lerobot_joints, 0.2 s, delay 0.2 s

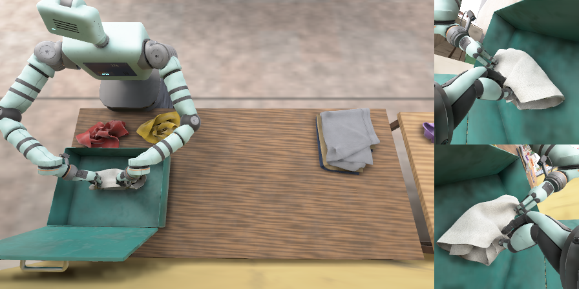R joints 84 50 -70 85 116 -57 -34, 597 -68 98, 27 0 -96, 0 100 0, 3, tips 11 33 103, 18 48 106, 2 48 106. L joints 66 38 -36 84 103 -85 -26, 597 79 97, 27 0 -96, 0 100 0, 5, tips 14 -45 102, 18 -64 105, 4 -60 107. Torso joints 184. Base. Camera 776 482 1135, -33 -1 -94, -1 100 -1
{"right_j1.pos": 84.2, "right_j2.pos": 49.8, "right_j3.pos": -69.7, "right_j4.pos": 84.7, "right_j5.pos": 115.6, "right_j6.pos": -56.7, "right_j7.pos": -34.5, "right_grip.pos": 4, "right_thumb_x.pos": 10.9, "right_thumb_y.pos": 32.6, "right_thumb_z.pos": 103.2, "right_index_x.pos": 18.3, "right_index_y.pos": 48.0, "right_index_z.pos": 105.6, "right_middle_x.pos": 1.6, "right_middle_y.pos": 48.4, "right_middle_z.pos": 105.6, "left_j1.pos": 65.6, "left_j2.pos": 37.9, "left_j3.pos": -36.0, "left_j4.pos": 84.4, "left_j5.pos": 102.5, "left_j6.pos": -84.7, "left_j7.pos": -26.1, "left_grip.pos": 6, "left_thumb_x.pos": 14.0, "left_thumb_y.pos": -44.7, "left_thumb_z.pos": 102.4, "left_index_x.pos": 18.3, "left_index_y.pos": -64.0, "left_index_z.pos": 105.3, "left_middle_x.pos": 3.7, "left_middle_y.pos": -59.7, "left_middle_z.pos": 106.9, "t1.pos": 183.7, "forward.pos": 0.0, "left.pos": 0.0, "turn_left.pos": 0.0}

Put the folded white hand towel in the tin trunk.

{"right_j1.pos": 82.9, "right_j2.pos": 44.9, "right_j3.pos": -68.3, "right_j4.pos": 74.9, "right_j5.pos": 118.4, "right_j6.pos": -58.7, "right_j7.pos": -41.1, "right_grip.pos": 0, "right_thumb_x.pos": 16.8, "right_thumb_y.pos": 63.4, "right_thumb_z.pos": 86.2, "right_index_x.pos": 15.8, "right_index_y.pos": 25.0, "right_index_z.pos": 93.9, "right_middle_x.pos": 3.9, "right_middle_y.pos": 35.2, "right_middle_z.pos": 98.6, "left_j1.pos": 67.0, "left_j2.pos": 34.3, "left_j3.pos": -35.9, "left_j4.pos": 74.9, "left_j5.pos": 102.3, "left_j6.pos": -83.7, "left_j7.pos": -32.9, "left_grip.pos": 0, "left_thumb_x.pos": 17.3, "left_thumb_y.pos": -70.5, "left_thumb_z.pos": 85.7, "left_index_x.pos": 17.4, "left_index_y.pos": -45.4, "left_index_z.pos": 100.1, "left_middle_x.pos": 3.9, "left_middle_y.pos": -41.9, "left_middle_z.pos": 99.8, "t1.pos": 183.7, "forward.pos": 0.0, "left.pos": 0.0, "turn_left.pos": 0.0}
